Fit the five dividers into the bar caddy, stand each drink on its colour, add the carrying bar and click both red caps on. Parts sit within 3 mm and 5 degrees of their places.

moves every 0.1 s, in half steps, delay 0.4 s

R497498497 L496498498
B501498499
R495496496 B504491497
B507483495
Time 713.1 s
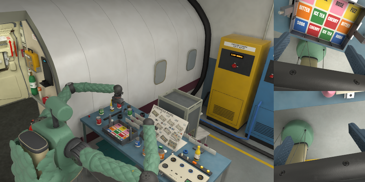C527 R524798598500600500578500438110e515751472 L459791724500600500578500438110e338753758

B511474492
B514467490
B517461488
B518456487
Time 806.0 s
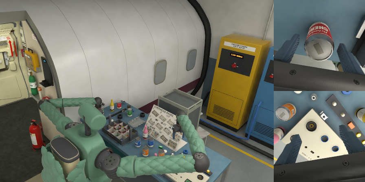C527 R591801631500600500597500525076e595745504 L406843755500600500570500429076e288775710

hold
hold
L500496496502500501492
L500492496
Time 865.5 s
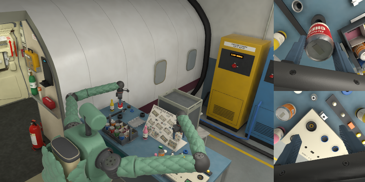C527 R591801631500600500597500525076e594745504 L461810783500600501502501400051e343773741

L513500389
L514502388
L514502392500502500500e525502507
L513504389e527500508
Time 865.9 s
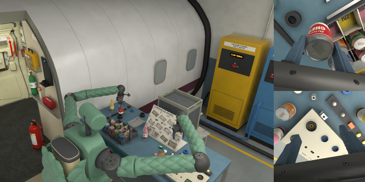C527 R591801631500600500597500525076e594745504 L464810760500600501501501400051e340773740

L512506391e533500509
L513510394
L513512405498502499500
L509518427
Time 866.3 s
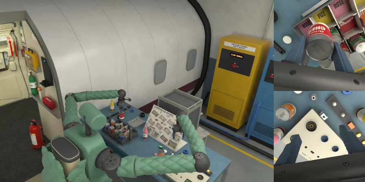C527 R592801631500600500597500525076e594744504 L467811736500600501500501400051e341773740

L505520452
L501512474
hold
hold
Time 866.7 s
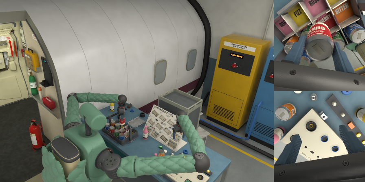C527 R592801631500600500597500525076e594745504 L470814715500600501499501400051e347773742

hold
hold
hold
L500500500
hold
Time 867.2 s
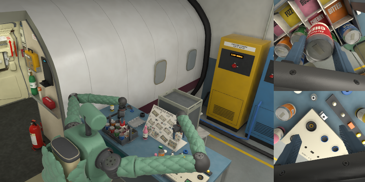C527 R592801631500600500597500525076e594745504 L470816711500600500499500400051e349775742

hold
hold
L496514498
L498534499
L498550499
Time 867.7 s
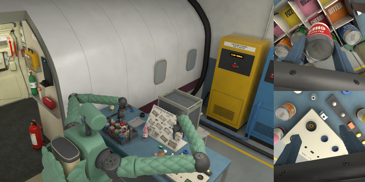C527 R592801631500600500597500525076e594745504 L471817711500600500499500400051e349775742

L499560497e511520501
L499566497e511522501
L499564497500500500500e511528501
L498550499e511522501
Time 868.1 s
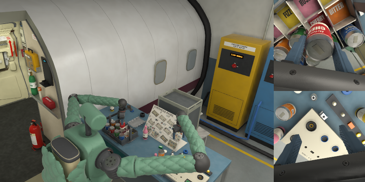C527 R592801631500600500597500525076e594745504 L470822711500600500499500400051e348777742

L498536499
L499520497
L499510497500500500510
L499502497500500500509
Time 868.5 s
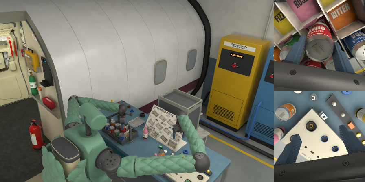C527 R592801631500600500597500525076e594744504 L470837711500600500499500400051e348781742

hold
hold
hold
hold
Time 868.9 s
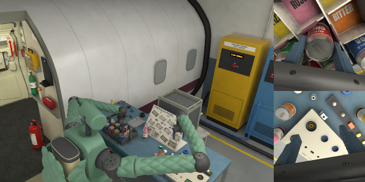C527 R592801631500600500597500525076e594744504 L470842711500600500499500400051e348783742

R482510496 L498474499
R464526492 L494448499500498500500
R445542490 L469430506500490500500
R432554489 L442424511500482500500
R424558487 L421428519500476500500
